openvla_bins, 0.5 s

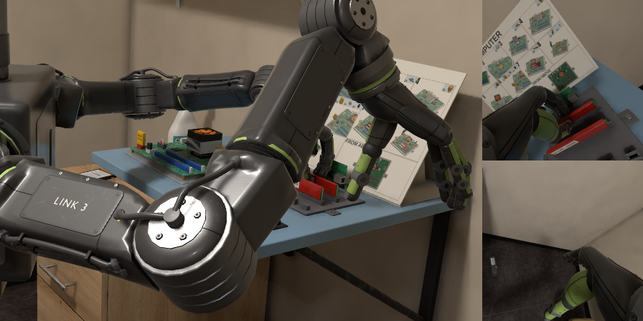R 188 38 834, -8 96 28, 99 4 14, 96, tips 15 -12 123, 21 106 124, 4 106 125, -13 107 122, -28 104 102. L 148 24 1453, 1 94 35, -79 23 -57, 17, tips 15 -31 124, 24 -63 125, 6 -63 125, -10 -41 66, -22 -39 59. Base. Camera 1253, 7 -96 -28

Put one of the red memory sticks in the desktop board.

128 128 128 128 128 128 255 128 128 128 128 128 128 128 128 128 128 128 128 128 128 128 128 132 129 128 128 128 10 128 124 128 128 134 128 128 133 128 128 128 128 128 128 128 128 128 128
